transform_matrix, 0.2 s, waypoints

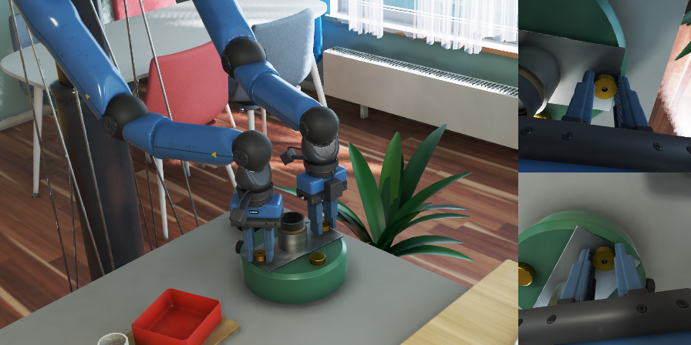R 622 -122 89, 0 0 -100, -82 -57 0, 27. L 646 41 88, 0 0 -100, 15 99 0, 27. Base. Camera 1571 -999 912, -65 61 -45, 71 70 -7
right matrix: 0.573 -0.819 0.000 0.622 -0.819 -0.573 0.000 -0.122 0.000 0.000 -1.000 0.089; gripper: 0.027
left matrix: -0.988 0.152 0.004 0.646 0.152 0.988 0.002 0.041 -0.004 0.002 -1.000 0.088; gripper: 0.027
base: 0.000 0.000 0.000

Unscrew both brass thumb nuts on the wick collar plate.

right matrix: 0.895 -0.447 0.000 0.622 -0.447 -0.895 0.000 -0.122 0.000 0.000 -1.000 0.088; gripper: 0.000
left matrix: -0.938 -0.346 0.001 0.646 -0.346 0.938 0.003 0.040 -0.002 0.002 -1.000 0.089; gripper: 0.000
